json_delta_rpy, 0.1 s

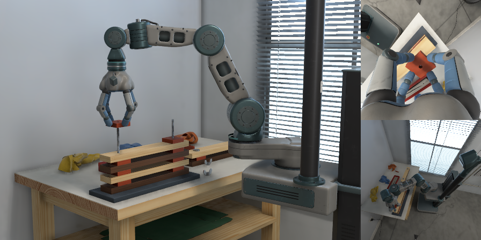R 510 360 1085, 0 0 -100, 100 -9 0, 51, tips 0 -34 157, 34 0 157, 0 35 156, -36 0 157. Base. Camera -646 1482 1337, 62 -77 -16, -78 -62 0

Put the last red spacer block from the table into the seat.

{"arm": {"position": {"x": 0.2, "y": 0.7, "z": -2.5}, "grip": 0.22}}
